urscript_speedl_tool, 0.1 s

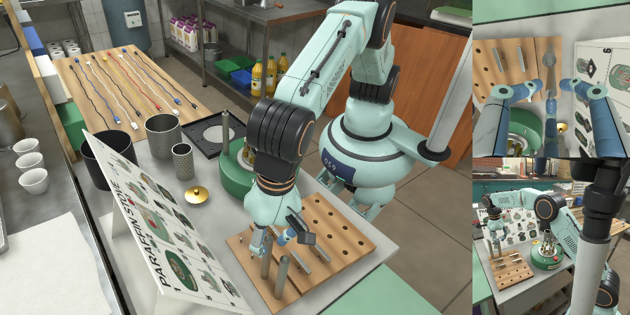R 62 487 342, 0 100 1, -100 0 4, 30, tips 0 -23 146, 20 11 146, -19 11 146. Base. Camera 627, 0 64 77, 100 0 0

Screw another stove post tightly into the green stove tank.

speedl(in_tool([-0.003, 0.000, 0.047, 0.00, 0.00, 0.00]), a=5)
rq_move(206)
set_thumb([0.000, 0.014, -0.002])
set_index([-0.016, -0.004, -0.008])
set_middle([0.022, -0.006, -0.006])
set_base([0.000, 0.000, 0.00])
